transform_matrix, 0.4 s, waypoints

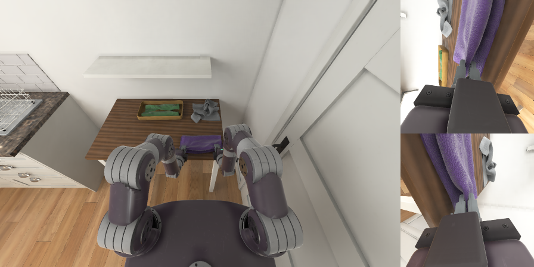R 536 -107 36, 89 16 -42, 43 1 90, 9. L 523 106 36, 88 -16 -44, -44 1 -90, 12. Base. Head 0 52. Camera 18 0 845, 61 0 -79, 0 -100 0
right matrix: -0.144 0.428 0.892 0.536 0.988 0.008 0.156 -0.107 0.059 0.904 -0.424 0.036; gripper: 0.009
left matrix: -0.146 -0.444 0.884 0.523 -0.987 0.005 -0.161 0.106 0.067 -0.896 -0.439 0.036; gripper: 0.012
base: 0.000 0.000 0.000
head: 0.001 0.908

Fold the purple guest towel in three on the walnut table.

right matrix: -0.144 0.430 0.891 0.540 0.988 0.008 0.156 -0.107 0.060 0.903 -0.426 0.033; gripper: 0.007
left matrix: -0.145 -0.446 0.883 0.526 -0.987 0.005 -0.159 0.106 0.066 -0.895 -0.441 0.033; gripper: 0.009
